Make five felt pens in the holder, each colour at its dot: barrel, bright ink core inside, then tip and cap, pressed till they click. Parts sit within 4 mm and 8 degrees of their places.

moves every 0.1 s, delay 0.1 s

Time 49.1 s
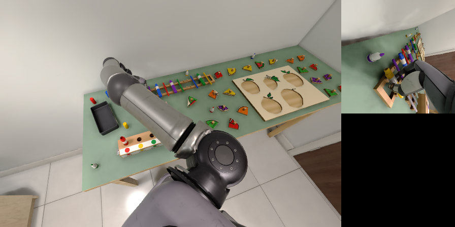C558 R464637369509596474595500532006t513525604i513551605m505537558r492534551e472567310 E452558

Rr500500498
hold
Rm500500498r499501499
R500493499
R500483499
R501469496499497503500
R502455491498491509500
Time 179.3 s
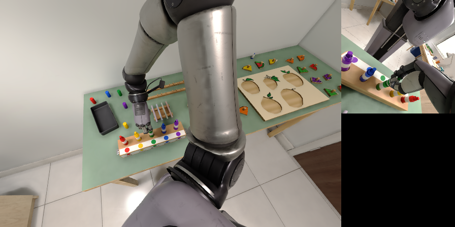C558 R482613304505600496509495401004t513529604i520546605m504547605r492536547e511513303 E452558

Ri498492497
Rm500494497
Ri498491496
hold
hold
R500504499
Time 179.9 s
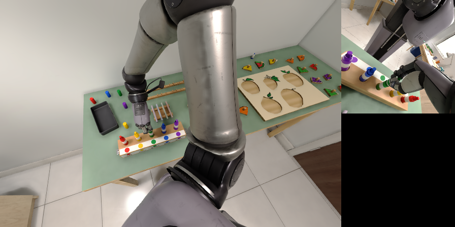C558 R482613304505600496509495401004t513530604i521546605m505547605r492536547e511513302 E452558

R500508499
R500512499
R500515500
R500518500500500499500
R500518500i498493497m500494498
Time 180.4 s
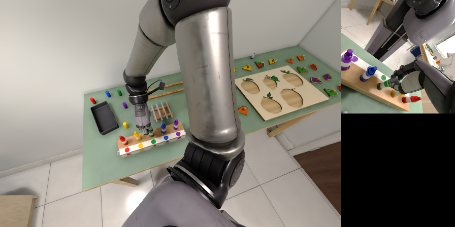C558 R482615304505600496509495401004t512528604i520544605m504546603r492536547e510514305 E452558

R500518501
Rt502515495i498495498m500496500
Rt501510498i499498500m500498502r500500501
Rt501509498m501499503r500499502
R500516502
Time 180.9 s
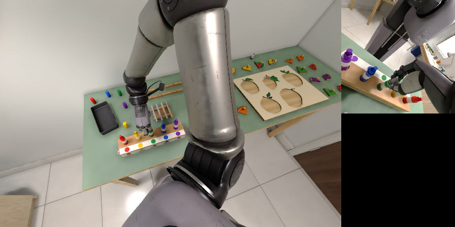C558 R482616304505600496509495401008t513523606i520545605m505544599r492536547e510515306 E452558

Rt501514496m500500504r500499503
Rt500516496i499497499r500499502
R500509503t501518495r500500501
R500499503t501519495i499496498m500500505r500500499
R500495503t500510498i499498499m500499502
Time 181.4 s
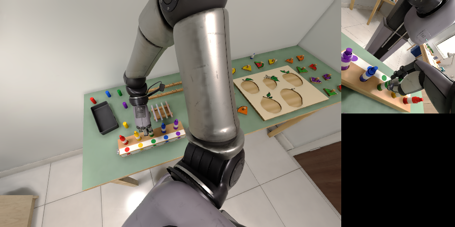C558 R482616304506600496509495401008t513523606i520544605m504544599r492535550e510515305 E452558

R500495502t500499500i500499500m500499499r500500501
Rt500496500i500501500m500500497r500500501
Rt500494500i500502500m500501498
Rt500494500i500504500m500503499
Ri500511500m500508502r500499501
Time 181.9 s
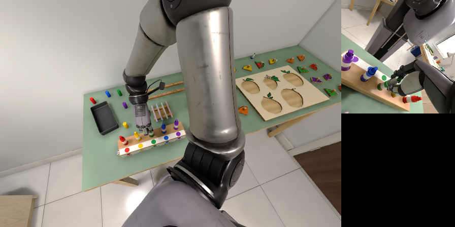C558 R482615304506600496509495401015t513519605i520547605m504546599r492535550e511514304 E452558

Rt500499499i500510500m500510504r500499503
Rt500502499i500508500m501508505r500499504
Rt500503499
Rm501502502r500500502
R499494499t500499500i500503500m500504501
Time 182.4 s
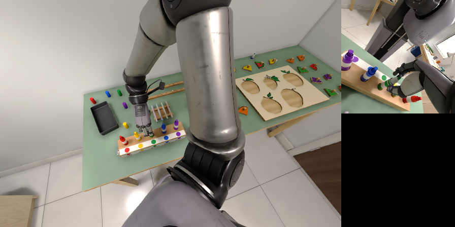C558 R482615304506600496509495401025t513519604i520558605m505556604r492534554e511514304 E452558

R499483500t500499500r500500501
R497472505501507500500e512488486
R495464514501518500500e517487484
R492465526501531500500e518490488
R488470538501540500500
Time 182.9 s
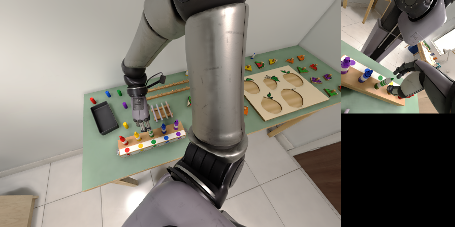C558 R481605308506600496494496400028t513519604i520560605m505560605r492534555e516510299 E452558

R486478546502545499500
R484485551502547499500
R483491553502548499500e502504507
R482495555502548500500e498505509
R482498556502548500500e494506509
